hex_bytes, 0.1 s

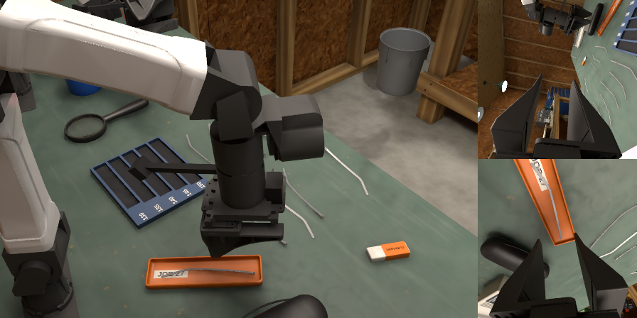R -44 517 429, 6 100 2, 10 -3 99, 45. L -194 411 849, 48 -5 -87, 3 100 -4, 40. Camera 1402, -2 66 75, 100 3 0

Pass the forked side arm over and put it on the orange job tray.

done
